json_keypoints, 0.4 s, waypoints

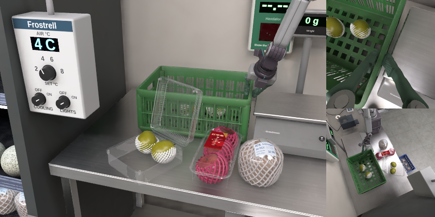R 393 -256 165, 29 -50 -81, -96 -18 -23, 11. Camera 349 861 598, 29 -86 -42, -95 -31 -1
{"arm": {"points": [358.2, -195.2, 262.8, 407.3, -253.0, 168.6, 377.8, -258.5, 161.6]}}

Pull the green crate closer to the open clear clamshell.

{"arm": {"points": [357.9, -195.4, 262.9, 406.3, -253.3, 168.4, 377.9, -258.5, 161.8]}}
